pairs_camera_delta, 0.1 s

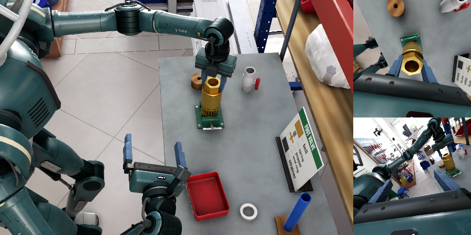R -52 61 906, -11 -74 66, 92 17 35, 110. L 113 -103 1229, -1 61 79, 93 30 -22, 46. Camera 1071, 1 -61 -79

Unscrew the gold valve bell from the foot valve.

R: position x=+0 y=+1 z=-1 rotation rx=+0.1 ry=+0.0 rz=+0.0 | L: position x=-1 y=+3 z=-4 rotation rx=+0.4 ry=-16.4 rz=-21.3 grip=-11
